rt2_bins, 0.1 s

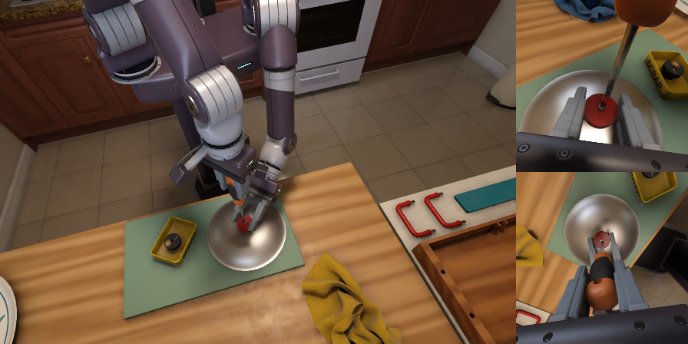R 470 -112 235, 0 0 -100, -89 -46 0, 32. L 470 -108 69, 44 -74 -51, -86 -52 0, 40. Base. Camera 768 -190 693, -54 24 -81, 47 88 -5

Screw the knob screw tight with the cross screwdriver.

0 127 128 128 128 128 88 255 128 128 128 128 128 128 173 128 128 128
